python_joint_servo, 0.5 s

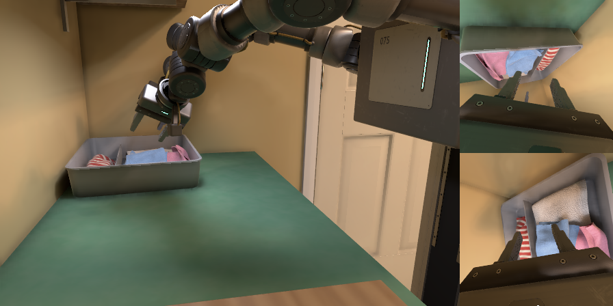R joints 109 29 -123 82 -72 -20 51, 695 -393 151, 47 -43 -77, -88 -13 -46, 60. L joints 102 1 -116 75 -21 -2 83, 680 -132 164, 44 -63 -64, 89 18 43, 60. Torso joints 636. Base. Camera 617 674 301, -16 -96 -24, -99 16 0
right.servo_j([1.911, 0.502, -2.144, 1.434, -1.265, -0.346, 0.888])
right.gripper.move(0.060)
left.servo_j([1.789, 0.021, -2.029, 1.300, -0.371, -0.026, 1.441])
left.gripper.move(0.060)
torso.move(0.636)
base.move(0.000, 0.000, 0.000)

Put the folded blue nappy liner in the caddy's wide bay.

right.servo_j([1.996, 0.509, -2.149, 1.655, -1.324, -0.310, 1.085])
right.gripper.move(0.076)
left.servo_j([1.884, 0.072, -2.013, 1.527, -0.489, -0.148, 1.533])
left.gripper.move(0.077)
